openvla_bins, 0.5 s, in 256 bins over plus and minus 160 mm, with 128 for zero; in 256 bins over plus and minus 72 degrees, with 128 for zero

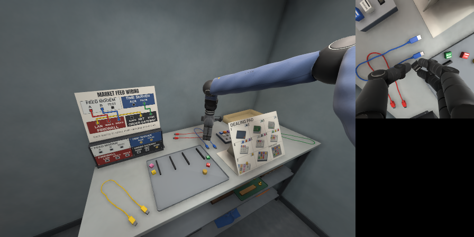R 205 127 843, 0 89 45, -24 44 -87, 14, tips 0 -20 176, 15 17 178, -15 17 177. Base. Camera 595, 0 -89 -46

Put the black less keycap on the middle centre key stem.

201 109 162 128 73 100 0 128 128 128 128 128 128 128 128 128 128 128 128
